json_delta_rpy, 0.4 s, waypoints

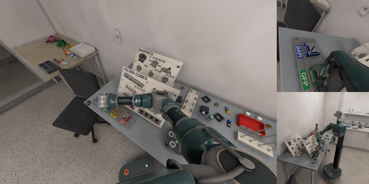R 572 113 31, 1 4 -100, 100 -6 1, 25, tips 16 19 107, 16 75 108, 6 43 69, -10 41 60, -22 41 53. Base. Head -14 51. Camera 128 -20 679, 61 -15 -78, -24 -97 0

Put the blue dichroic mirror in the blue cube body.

{"arm": {"position": {"x": -0.1, "y": -0.6, "z": 28.1}, "rotation": {"roll": 0.0, "pitch": 0.1, "yaw": 1.5}, "thumb": {"thumb_x": -0.1, "thumb_y": 0.0, "thumb_z": 0.0}, "index": {"index_x": -0.1, "index_y": 0.2, "index_z": -0.1}, "middle": {"middle_x": 0.0, "middle_y": 0.0, "middle_z": 5.0}, "ring": {"ring_x": 0.0, "ring_y": 0.0, "ring_z": 4.0}, "little": {"little_x": 1.3, "little_y": -1.5, "little_z": 6.5}}, "base": {"forward": 0.0, "left": 0.1, "turn_left": 0.0}}
